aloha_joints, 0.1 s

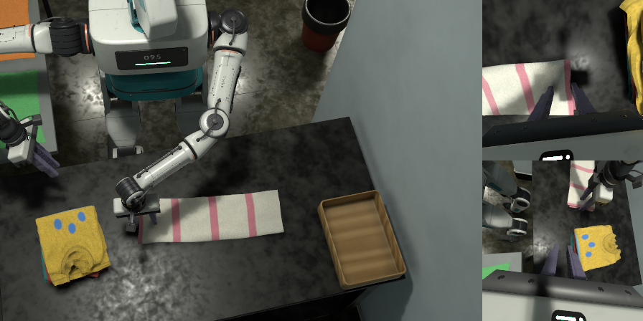R joints 127 94 -119 123 -73 75 -58, 372 -315 171, 21 41 -89, 98 -9 19, 21. L joints 77 -12 -88 48 75 -90 60, 506 -66 16, 0 10 -99, 0 -99 -10, 47. Torso joints 283. Base. Camera 1182 7 1882, -41 12 -90, 13 99 7
[1.351, -0.212, -1.539, 0.836, 1.309, -1.576, 1.055, 0.37, 2.216, 1.643, -2.071, 2.151, -1.267, 1.316, -1.014, 0.16, 0.283, 0.000, 0.000, 0.000]

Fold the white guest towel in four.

[1.349, -0.211, -1.540, 0.836, 1.308, -1.574, 1.055, 0.31, 2.216, 1.642, -2.071, 2.151, -1.267, 1.316, -1.013, 0.16, 0.283, 0.000, 0.000, 0.000]
